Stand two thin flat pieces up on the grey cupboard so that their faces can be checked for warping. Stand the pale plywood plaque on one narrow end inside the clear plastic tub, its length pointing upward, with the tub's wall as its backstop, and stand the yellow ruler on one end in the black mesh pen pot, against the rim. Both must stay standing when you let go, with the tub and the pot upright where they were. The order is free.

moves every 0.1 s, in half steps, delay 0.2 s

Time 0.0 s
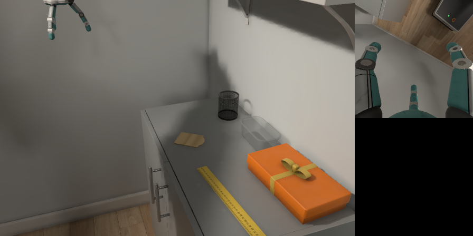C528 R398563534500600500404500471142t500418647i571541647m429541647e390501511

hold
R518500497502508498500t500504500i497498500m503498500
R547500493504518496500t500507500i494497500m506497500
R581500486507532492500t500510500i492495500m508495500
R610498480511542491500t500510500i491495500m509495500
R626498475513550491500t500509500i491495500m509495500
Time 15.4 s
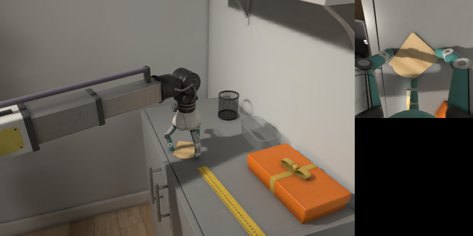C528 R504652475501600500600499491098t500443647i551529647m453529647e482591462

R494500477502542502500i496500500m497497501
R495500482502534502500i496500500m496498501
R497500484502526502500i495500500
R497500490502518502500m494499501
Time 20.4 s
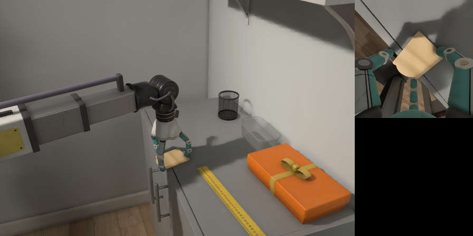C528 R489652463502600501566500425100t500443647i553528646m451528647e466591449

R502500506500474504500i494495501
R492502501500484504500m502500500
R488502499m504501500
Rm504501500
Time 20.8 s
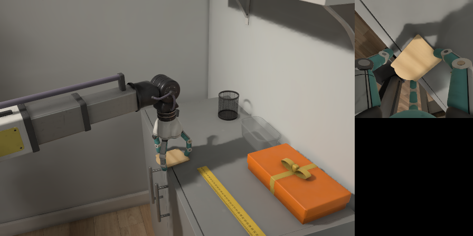C528 R490652464502600501572499431098t500443647i548527647m448528647e466591450

Ri495495501m503500500
Rm503500500
hold
R498500502500504504500i494495501
R498500504500512504500m503499500
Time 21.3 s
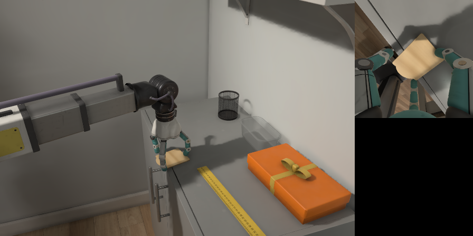C528 R489652463503600502573499431099t500443647i550528647m451529647e466591449

R498500504500524506500i493495501
R498500504500532506500m502498500
R502500502500518504500i491498501
R508500501498490504500i491498501
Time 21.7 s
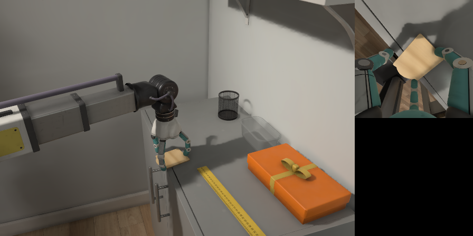C528 R488652464502600502567500425099t500443647i552526647m451530647e466591450

R510500499498474504500m502498500
R508502499498472504500i492500500
R498502498498480502500i493502501
R490502497
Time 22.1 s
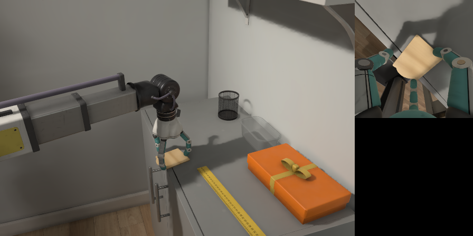C528 R490652464502600502567500426096t500443647i548524647m450528646e467591450

R488500499500496504500i495501501
Ri494500501m504501501
hold
hold
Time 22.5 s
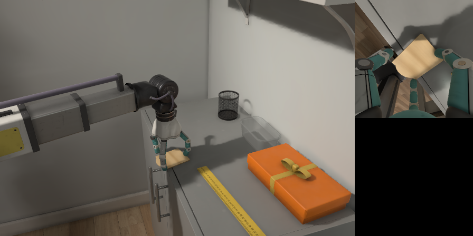C528 R489652463503600501574499432098t500443647i549529647m451528646e466591450

hold
Ri492497501
Rm502499500
Ri492496501m501499500
Ri492496500
hold
R498502500i492496500
Ri492495501
hold
R500500500500500500500i491495501
hold
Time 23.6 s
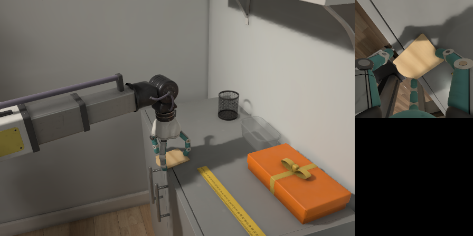C528 R488652463502600501574499433098t500443647i550529646m451528647e466591449

Rm501500500
hold
R500500500500500500500
Rm502500500
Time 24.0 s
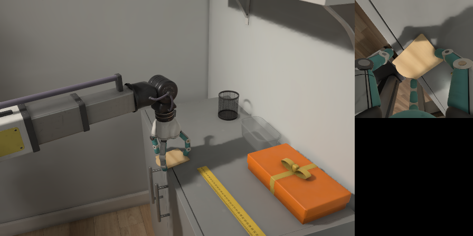C528 R489652463504600502574498433098t500443647i549528646m451528647e465591449

Ri492496501
hold
Rt500498500i494497501m501501501
R498500500t500495500i498500501m498504501
R496500500500500504500t500491500i503502501m494506500
R496500500502500500500t500490500i508505501m490508500
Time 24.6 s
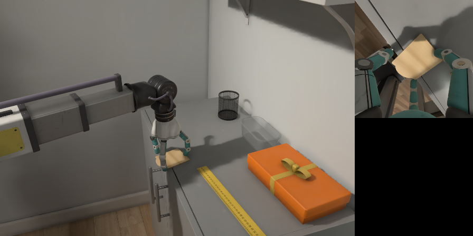C528 R489652463505600502574498433098t500442647i548528647m450528647e465591449

R496500500502500496500t500490500i511507501m490505500
Ri513508500
Ri509505499
Ri503501498m500499499
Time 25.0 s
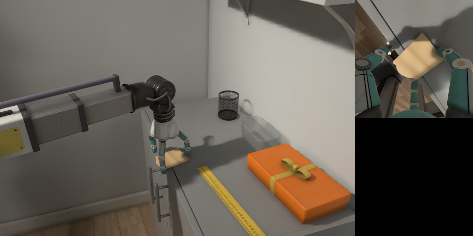C528 R488652463506600503574497433118t500432647i555532648m441536647e463591448

hold
R500500500500500502500
R500500500498500504500
R502500500498500506500
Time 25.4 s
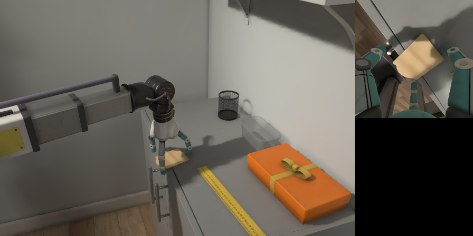C528 R488652463506600503574497433126t500429647i562536647m439535647e463591448

R502500500497500508500
R500500500497500508500
R500500502497500508500
R500500500498500506500
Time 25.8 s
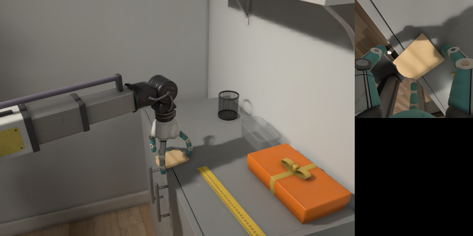C528 R488653463502600501574499433126t500429647i562536646m439535646e466591449

hold
hold
Ri499500501
hold
R498500500
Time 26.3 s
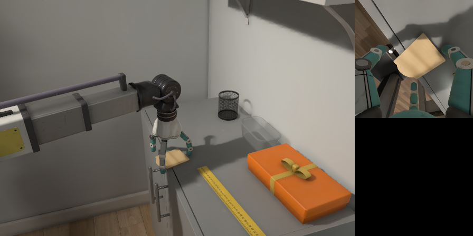C528 R488652463499600500574501433127t500429647i562535646m439535646e468591450

R494500498
R490500497
R486500495i497499501
R488500497
R490500497i496498501
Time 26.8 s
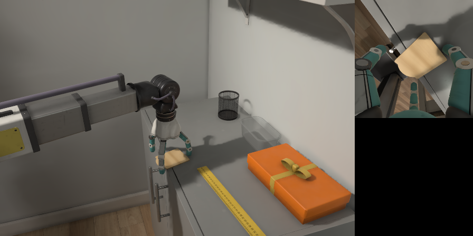C528 R487653463499600500574501433128t500429647i564537646m439535646e466591450

Ri495498501
Ri495497501
Ri495497501
Ri495497501
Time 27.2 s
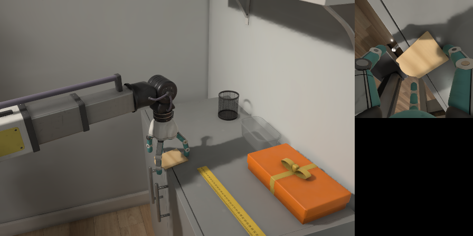C528 R485652462499600500574501433128t500429647i563537646m439535646e465591449

Ri495497501
R500492500i495497501e502492500
R500484500e502484500
R500480500i499499500e502480500
Ri502501500
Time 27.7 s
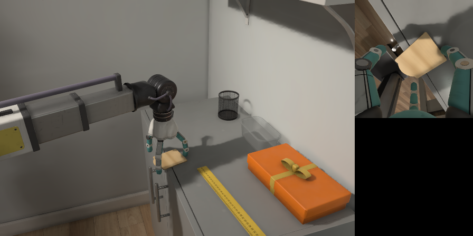C528 R485652462499600500574501433125t500428647i559535647m439535646e465591449

Ri503501500
hold
hold
R498500500499494490500t500502499i499500499m502499500
R494498502500486478500t500506499i496498499m505497500
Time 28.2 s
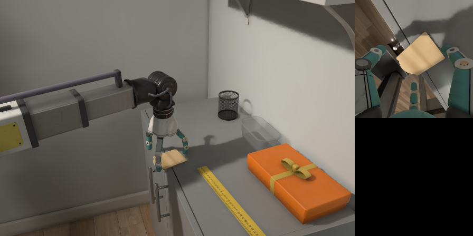C528 R485650462498600500574501433126t500429647i561535647m439535646e465588449

R490494505498478466500t500509500i493496500m508495501
R490488505497474460500t500510500i492495500m509494500
R490480505493472455500t500509500i491495500m510494500
R488472501491472455500t500506500i490494500m510494500
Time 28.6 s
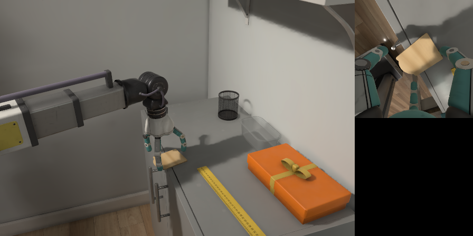C528 R485649463512599500579490440116t500434646i557533646m443533646e456588449

R484466501489472455500t500505500i490494500m510495500
R482460499487472455500t500505500i490494500m510494500
R478452494485472455500t500507500i490494500m510494500
R477446490483474455500t500508500i490494500m510494500
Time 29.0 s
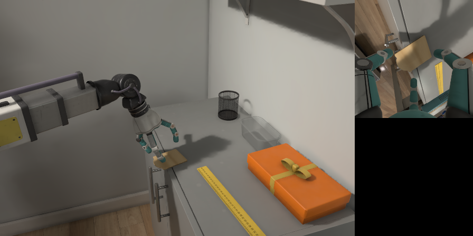C528 R483644464543590499582461458092t500443646i546527647m455526647e437588448

R473442486481476457500t500508500i490494500m510494500
R473438486479478456500t500509500i491495500m505498500
R473440486479482460500t500510500i496498500m505498500
R477446488482486467500t500511500i497498500
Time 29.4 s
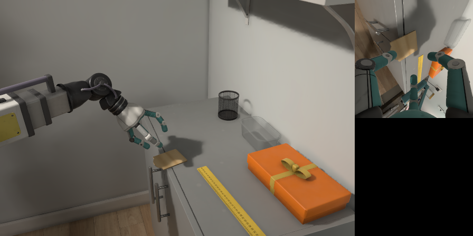C528 R479633462569572500571432480068t500452646i535520647m466519647e418588444

R485458491486490475500t500502500i496498499m504497499
R489468491489494483500t500509498i485492496m514491496
R494482496495498490500t500502500i499500500m500499500
Rt500503500i499499500m502499500
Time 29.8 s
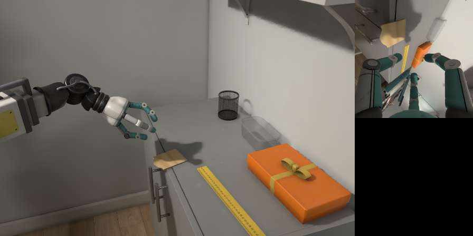C528 R475621459584554500554416497054t500463647i529517646m471517647e406588441

Rt500500501i507504502m494504502
hold
hold
R500508500m498501500e500506500
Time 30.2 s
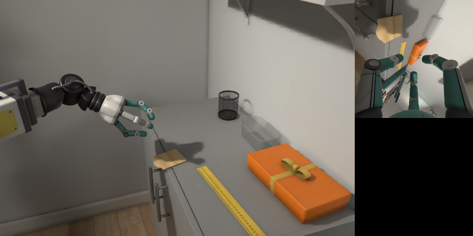C528 R474619459587550499550413499045t500466646i525515646m475514646e404588440

R500520500e500518500
R500534500e500534500
R500546500e502542500
R500556500e504546500
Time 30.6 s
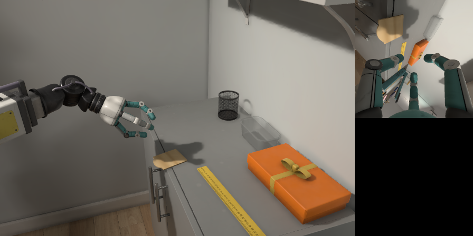C528 R474621459587550499550413499050t500467647i528517647m472516646e404592440

R500560500e504546500
R500556500e502546500
R500554500e502546500
R500552500e500546500
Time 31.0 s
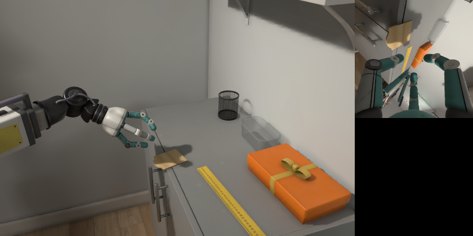C528 R474632459586551499551414499050t500467647i528517647m471516646e405602440

R500552500e500546500
R500552500e500546500
R500550500e500546500
R500552500e500546500
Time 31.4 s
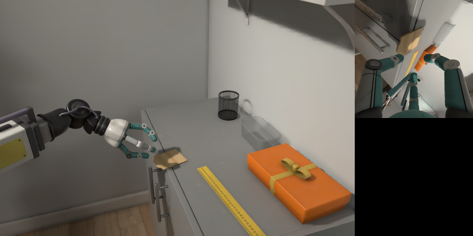C528 R474642459586551499551414499050t500467647i528517647m471516646e405612440

R498550500e500546500
R500542500e496546500
R500526500e496532500
hold
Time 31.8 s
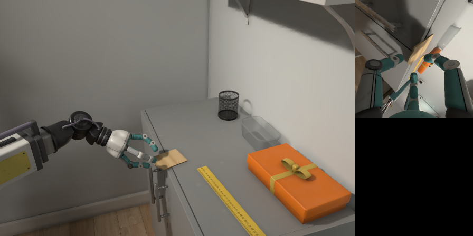C528 R474651459586551499551414499050t500467647i528517647m471516646e405619440

hold
R506500500
R514500501t500504500i497498500m503498500
R522500502500498500500t500505500i496497500m504498500
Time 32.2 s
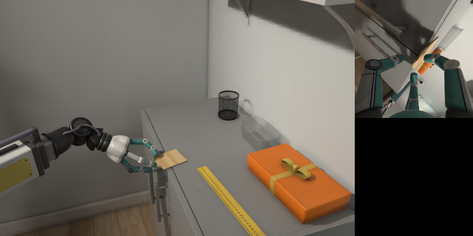C528 R474654459587550499550413499050t500467647i528517647m471516646e404623440

R524502502t500505500m504498500
R520502499t500505500i496498500m504498500
R516500501t500505500i496498500m504498500
R508500501t500505500i496498500m504498500
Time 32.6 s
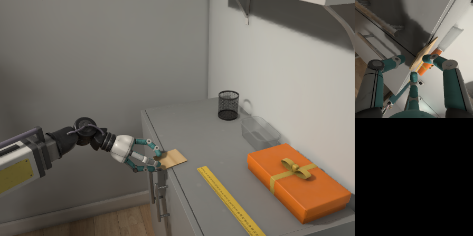C528 R478654459587550500550413500042t500471647i525514647m475515646e408623440

R504500500498500500500t500505500i496498500m504498500
Rt500505500i496498500m504498500
R500500500500500500500t500505500i496498500m504498500
Rt500505500i496497500m504497500
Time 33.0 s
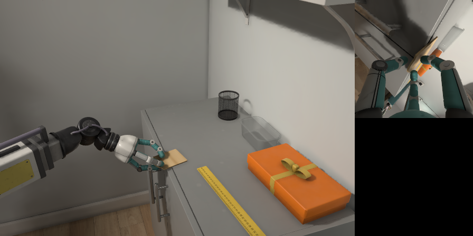C528 R480654459586550500550414500032t500477647i521512647m479512646e410623441

Rt500505500i496497500m504497500
Rt500505500i496497500m504497500
Rt500505500i495497500m504498500
Rt500499500i495497500m504498500
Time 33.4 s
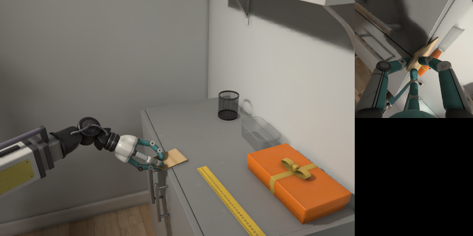C528 R480654459586550500550414500020t500484647i516510647m484509647e409623441

Rt500499500i495496500m505497500
Ri494495499m505496500
Ri494495499m505496500
Ri494494498m505496499
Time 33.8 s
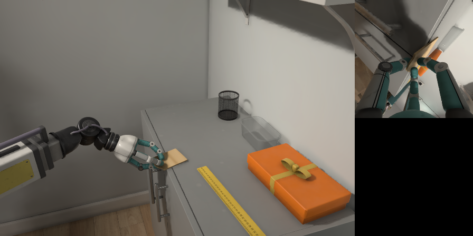C528 R480654459587550500550413500015t500483647i512509648m488508647e409623441

Ri494494499m506495499
Ri494494499m506495499
Rt500508496i493493495m507494495
Rt500513494i488490491m512491491
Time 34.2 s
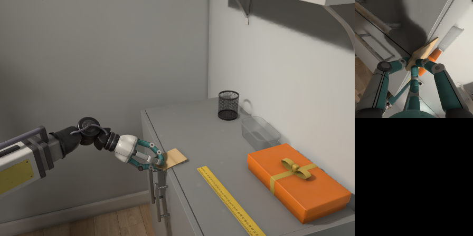C528 R480654459587550500550413500011t500482648i508507648m492507648e409623441

R500498500t500517492i484488487m516488487e502494500
R500488500t500514493e502484500
R500474500t500512494e502470500
R500460500e502460502
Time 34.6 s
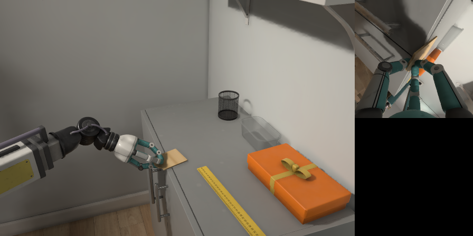C528 R480653459587550500550413500004t500487646i505506647m494506646e409622441

R500450500m515490490e500454502
R500442500e498452500
R500442500e498454500
R500448500e500454502
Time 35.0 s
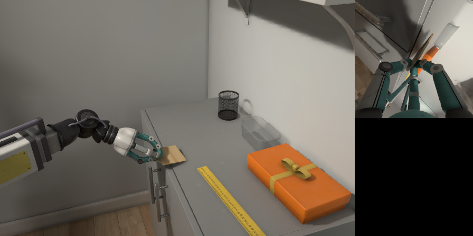C528 R480646459587550500550413500001t500488646i505504646m494504646e409615441

R500448500e500454502
R500448500e500454502
R500446500e500454500
R500448500e500454500
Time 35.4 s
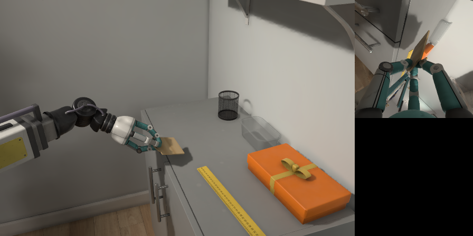C528 R480635459587549500549413500000t500488645i505504646m495503646e409605441

R500448500e500454500
R500448500e500454500
R500450500e500454500
R500448500e500454500
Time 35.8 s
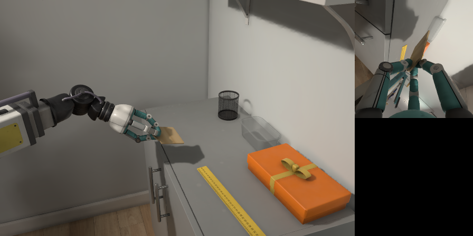C528 R480625459587549500549413500000t500488645i505504646m495503646e409595441

R500448500e500454500
R500452500e500454500
R500462500e504454502
R500474500e504468500
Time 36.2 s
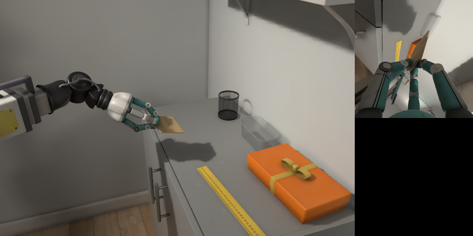C528 R480615459587549500549413500000t500488645i505504646m495503646e409585441

R500488500
hold
hold
hold
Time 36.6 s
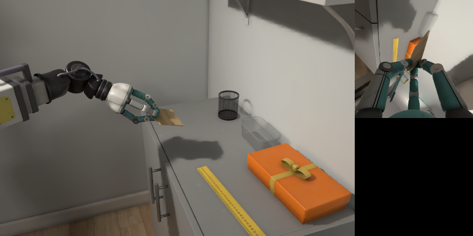C528 R480610459586550500550414500000t500488645i505504646m495503646e409579441

R523502510496502502500
R549506519490504505500t500516491i479487484m521488484
R578512532485506507500t500518489i477486481m523487481
R594512537481508509500i476486481m523486481
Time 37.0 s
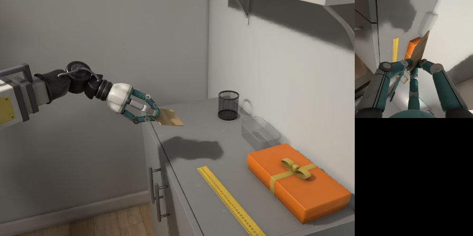C528 R481610459586550499550414501000t500488645i505504646m495503646e411579442

R604512537481508511500
R606514537481508511500t500518490
R606512533481508511500
R606514533481506513500
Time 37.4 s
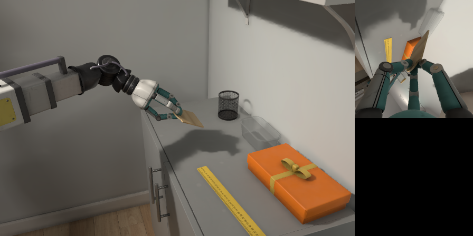C528 R502613467582556487557418509000t500489645i505503645m495503645e437579460

R606512531483506513500
R606512527483506513500
R606512527485506513500
R604512525485506515500
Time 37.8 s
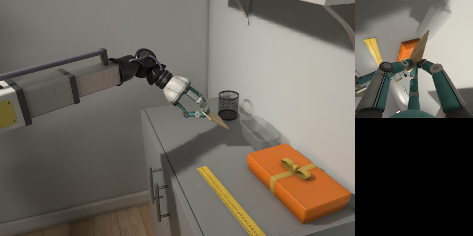C528 R522616472577559477563424516000t500489645i505503646m495503645e455579470

R595510521487506513500
R581508518491504511500
R561504512493502508500
R543502509496502506500
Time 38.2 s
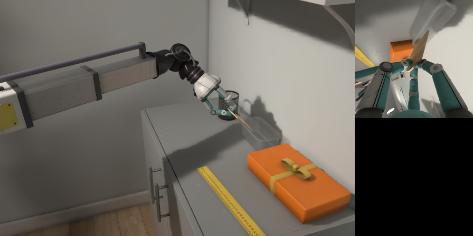C528 R543618477569564467571433521000t500489645i505503646m495503645e481579482

R522502506
hold
hold
hold
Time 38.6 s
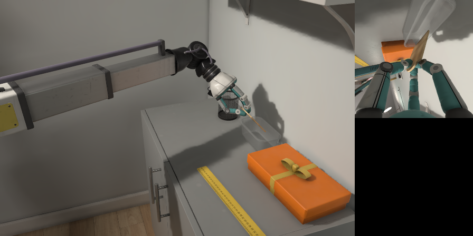C528 R553619479566566463575437522000t500489645i505503646m495503645e492579487

R499500512500496500500
R500502524500492502500
R506510524497494510500
R515520515495498520500
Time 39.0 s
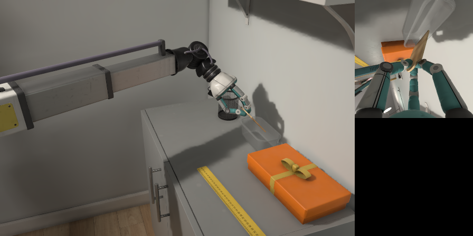C528 R553619481567566465574437523000t500489645i505503646m495503645e492579488

R520526507494500524500
R520524505492500526500
R518522505492500526500
R518520505492500526500
